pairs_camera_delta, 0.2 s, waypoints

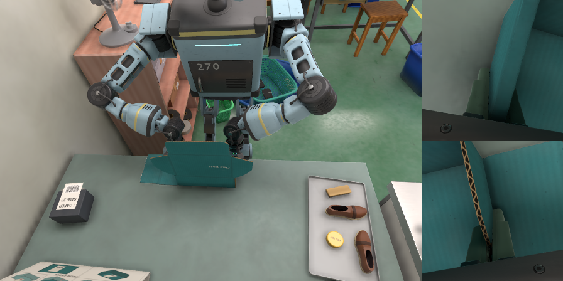R -134 126 1086, 6 83 55, -99 -1 12, 3. L 103 126 1052, 6 83 55, -99 1 10, 10. Base. Camera 1280, -9 -61 -79

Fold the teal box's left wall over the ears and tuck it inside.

R: position x=+1 y=+4 z=+7 rotation rx=+0.0 ry=+0.0 rz=-0.5 grip=-2 | L: position x=+7 y=+13 z=+13 rotation rx=-1.6 ry=+0.1 rz=+0.2 grip=-3 | base forward=+0 left=+0 turn_left=+0.0
